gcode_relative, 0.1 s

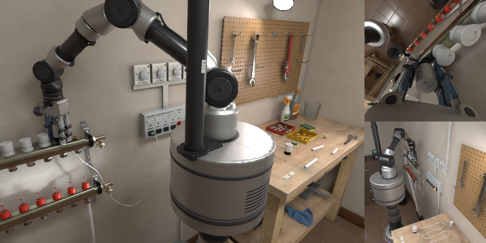R 450 406 308, 13 0 -99, 84 53 11, 41. Camera -477 547 689, 73 -58 -36, -62 -79 2

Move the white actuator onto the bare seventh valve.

G91 G1 X-1.6 Y-0.1 Z-0.1 A0.1 B-0.3 C0.1 S50.9
